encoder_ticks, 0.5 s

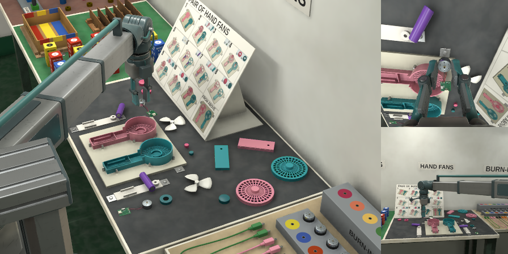R joints 42 85 189 178 0 -85 -51, 663 -552 74, 0 0 -100, 16 -99 0, 23. Torso joints 659. Camera -844 -40 1084, 75 -33 -58, -41 -91 -1
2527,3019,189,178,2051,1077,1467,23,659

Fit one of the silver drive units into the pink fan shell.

2538,3017,168,158,2048,1081,2044,16,659
